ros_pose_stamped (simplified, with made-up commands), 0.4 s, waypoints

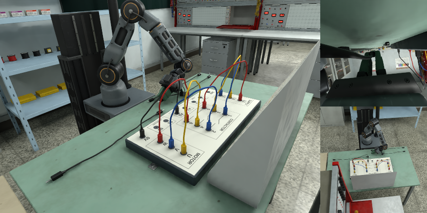R 354 55 43, -3 -84 -54, 100 -4 0, 12. Base. Camera 906 -589 431, -59 66 -46, 76 64 -5
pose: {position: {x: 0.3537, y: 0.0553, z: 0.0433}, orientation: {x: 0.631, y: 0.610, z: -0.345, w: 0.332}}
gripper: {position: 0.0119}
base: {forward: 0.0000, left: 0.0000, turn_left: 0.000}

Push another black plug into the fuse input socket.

pose: {position: {x: 0.3711, y: 0.0731, z: 0.0782}, orientation: {x: 0.781, y: 0.533, z: -0.268, w: 0.183}}
gripper: {position: 0.0000}
